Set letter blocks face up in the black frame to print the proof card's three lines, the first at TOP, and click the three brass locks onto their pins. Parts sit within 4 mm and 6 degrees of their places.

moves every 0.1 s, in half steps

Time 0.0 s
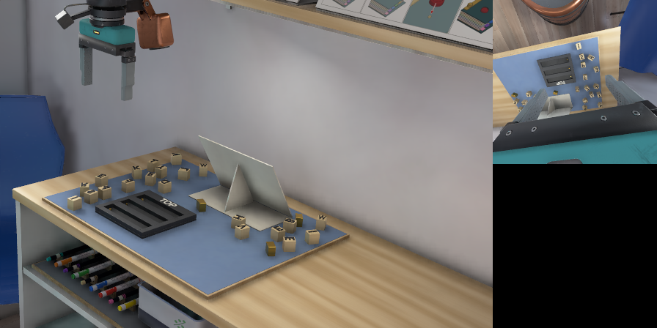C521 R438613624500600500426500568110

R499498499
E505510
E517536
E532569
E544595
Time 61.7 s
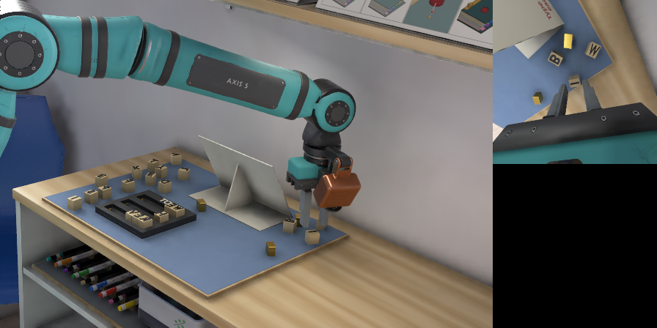C521 R540663598500600500593500536029

R495496502
hold
hold
hold
R498504499
R500510500
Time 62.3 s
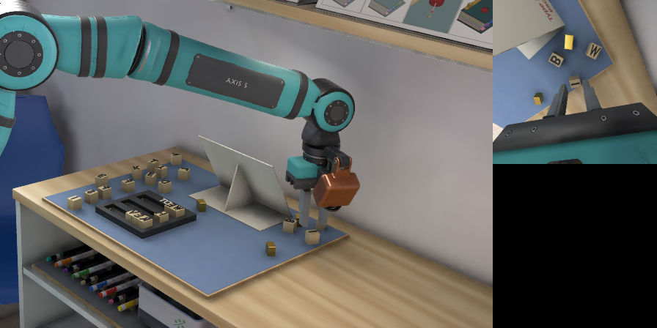C521 R540663599500600500593500536029

R500518500
R498522499
R496522499
R496520499
R498512499
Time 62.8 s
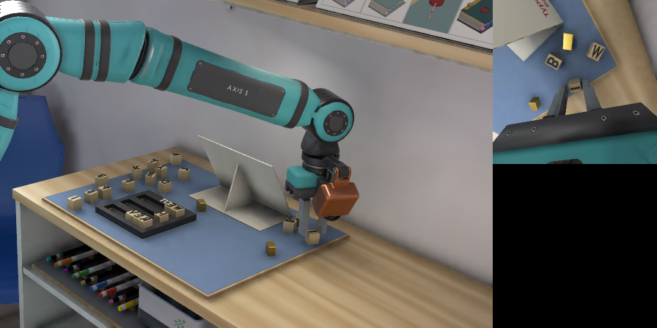C521 R540668599500600500593500536029

R497506501
hold
R497498501
R498498499500500500471
hold
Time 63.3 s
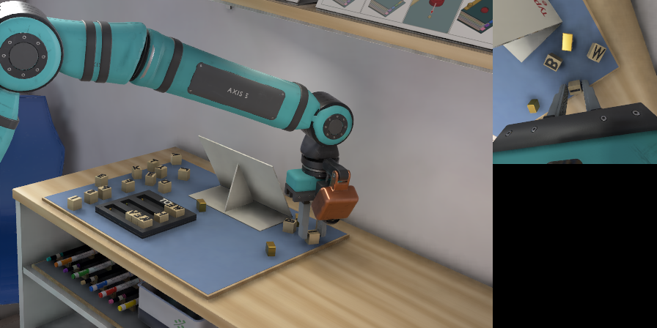C521 R540669599500600500593500536028

hold
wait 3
R498486499
R498474499
R498458499
R494448500
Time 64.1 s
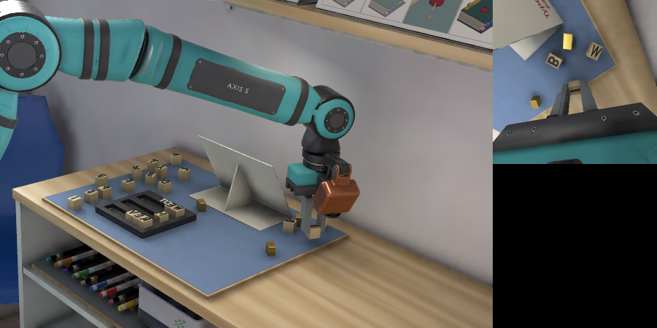C521 R540665599500600500593500536021

R475450499500498500500
R449456500500494500500
R409468497503490499500
R375478495503486499500
R350484496503484497500
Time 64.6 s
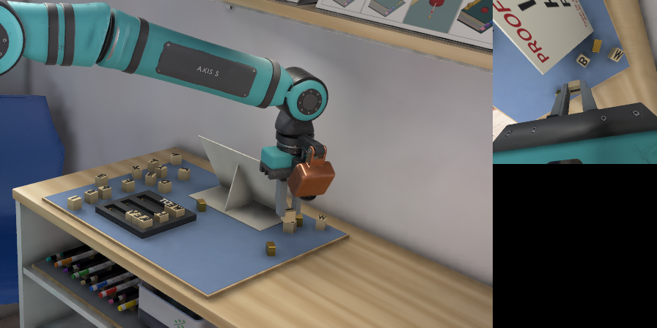C521 R524658598501600501591499542021

R338486500501482498500
R335490508501480498500
R334494517500476500500
R334498524499476502500
R335498528499476502500
